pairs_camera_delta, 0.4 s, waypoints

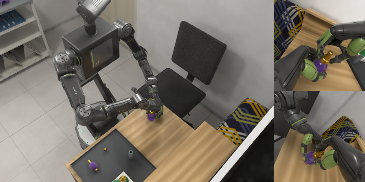R 94 126 1484, -1 59 81, 92 -32 24, 22, tips 15 29 124, 24 66 126, 7 66 125, -10 43 56, -22 42 51. L 97 150 1520, -44 89 -10, -87 -40 28, 48, tips 15 -14 124, 21 -75 125, 5 -78 125, -11 -77 122, -28 -74 109. Base. Camera 1332, 2 -62 -79

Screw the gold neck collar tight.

R: position x=+0 y=+2 z=+0 rotation rx=-1.0 ry=+22.8 rz=+28.4 grip=-15 thumb thumb_x=+1 thumb_y=+7 thumb_z=-2 index index_x=-1 index_y=-4 index_z=-1 middle middle_x=+0 middle_y=-5 middle_z=-1 ring ring_x=+0 ring_y=+0 ring_z=+0 little little_x=+1 little_y=+0 little_z=+1 | L: position x=+0 y=+0 z=+1 rotation rx=+0.1 ry=+0.0 rz=-0.1 grip=-15 thumb thumb_x=-1 thumb_y=-21 thumb_z=-4 index index_x=+0 index_y=+9 index_z=-2 middle middle_x=+0 middle_y=+9 middle_z=-2 ring ring_x=+1 ring_y=+4 ring_z=+0 little little_x=+0 little_y=+0 little_z=+0 | base forward=+0 left=+0 turn_left=+0.0
